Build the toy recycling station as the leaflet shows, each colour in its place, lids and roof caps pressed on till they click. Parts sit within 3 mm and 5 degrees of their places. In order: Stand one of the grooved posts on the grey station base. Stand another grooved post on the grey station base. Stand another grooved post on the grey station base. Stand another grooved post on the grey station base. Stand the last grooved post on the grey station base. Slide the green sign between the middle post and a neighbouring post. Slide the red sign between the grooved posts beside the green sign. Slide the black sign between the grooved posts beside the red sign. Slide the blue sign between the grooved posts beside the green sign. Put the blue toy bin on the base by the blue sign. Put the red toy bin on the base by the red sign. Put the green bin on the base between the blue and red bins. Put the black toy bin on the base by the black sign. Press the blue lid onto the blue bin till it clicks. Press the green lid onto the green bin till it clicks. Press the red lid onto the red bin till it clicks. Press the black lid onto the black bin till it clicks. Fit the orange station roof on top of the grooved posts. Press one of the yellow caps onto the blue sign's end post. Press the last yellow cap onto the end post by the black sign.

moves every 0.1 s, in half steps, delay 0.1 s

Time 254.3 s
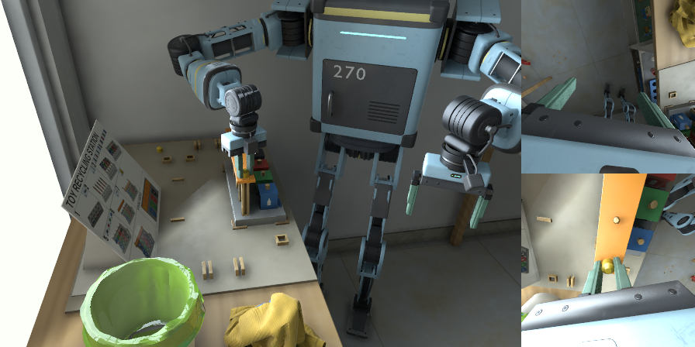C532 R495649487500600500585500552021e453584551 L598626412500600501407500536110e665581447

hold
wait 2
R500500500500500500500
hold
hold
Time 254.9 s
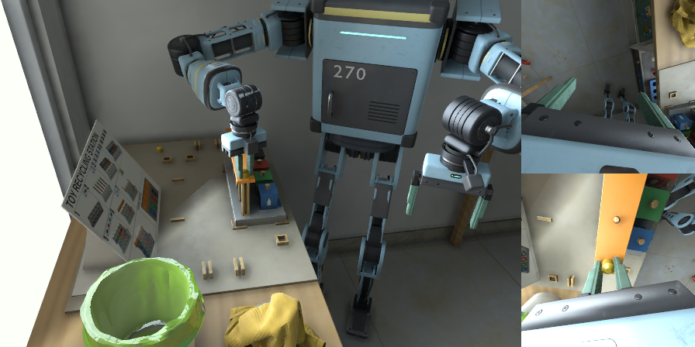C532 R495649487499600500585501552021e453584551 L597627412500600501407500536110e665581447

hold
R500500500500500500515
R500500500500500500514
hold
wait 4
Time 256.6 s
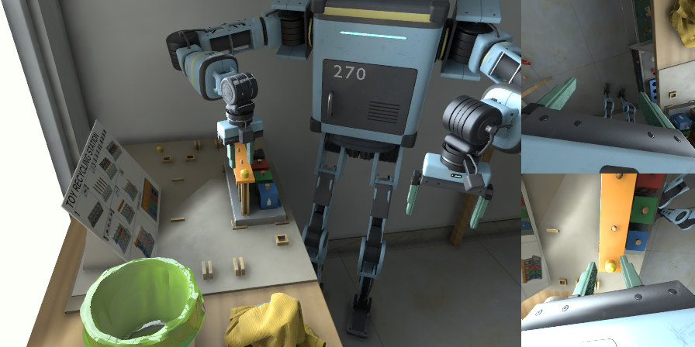C532 R492642492500600502592499540042e451581556 L598626412500600501407500536110e665581447

R453508561508554503500
R453512561508556503500
R452514560510556505500
R453518559510556508500
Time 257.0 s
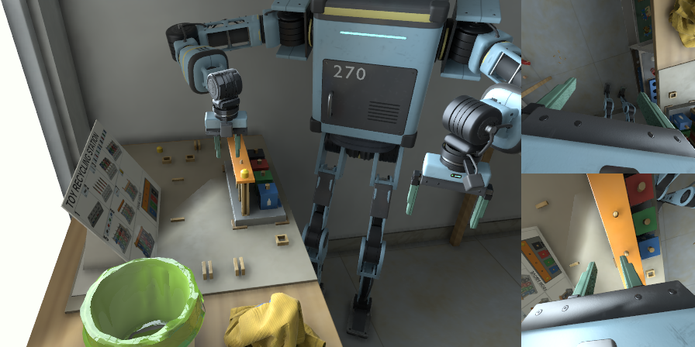C532 R481643507500600509600501494042e449579573 L597626412500600501407500536110e665581447

R452520557508556509500
R452520557508554509500
R451520556507554510500
R452522557507556510500
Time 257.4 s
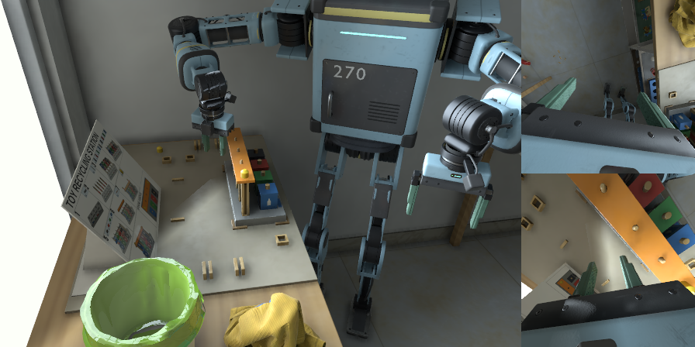C532 R470647520499599515588508454042e449576584 L598626412500600501407500536110e665581447

R452522557508556512500
R453522559506554513500
R453522559506554513500
R453520559508554515500
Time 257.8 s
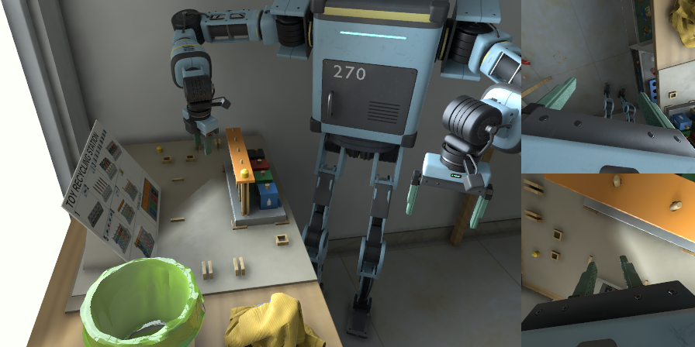C532 R459652533498598521560518422042e451573594 L597626412500600501407500536110e665581447

R453520559506554516500
R455520557506552516500
R455522560506554516500
R453522559505554517500
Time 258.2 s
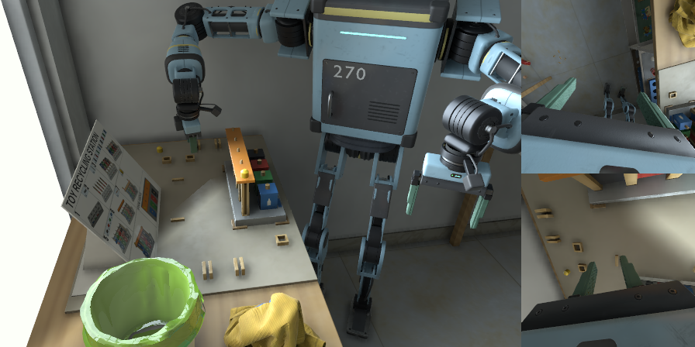C532 R449657546496596527521528406042e452570600 L598626412500600501407500536110e665581447

R453520559506554519500
R453520559508554520500
R453522559506552522500
R453522559506552522500
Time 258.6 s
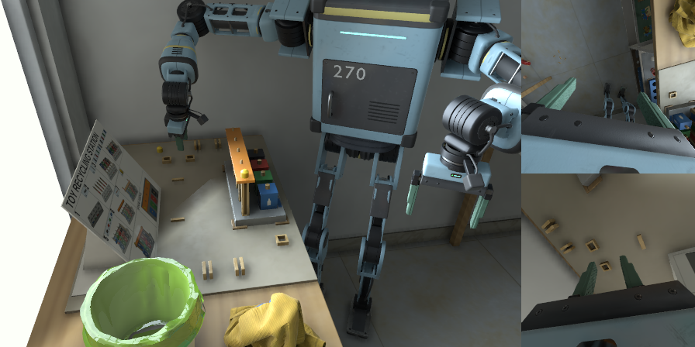C532 R439662559495594534476532408042e454568604 L598626412500600501407500536110e665581447

R453522559505552523500
R455522557505550523500e504504510 Le500498500
R453522559505550523500
R453520559503552524500
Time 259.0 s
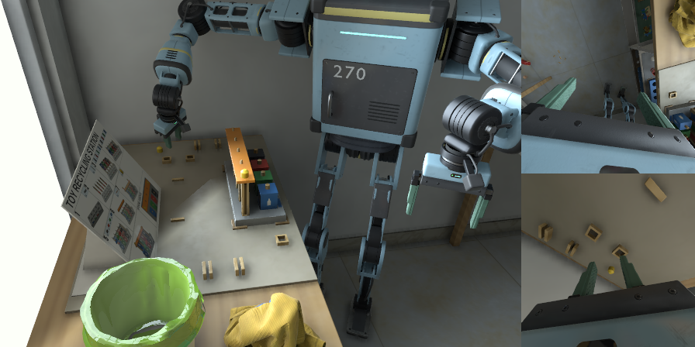C532 R429667572494592539438527427042e454568606 L598626412500600501407500536110e665581447

R456520559504550526500
R455518557504550526500
R455518557504548526500
R459520553503544524500
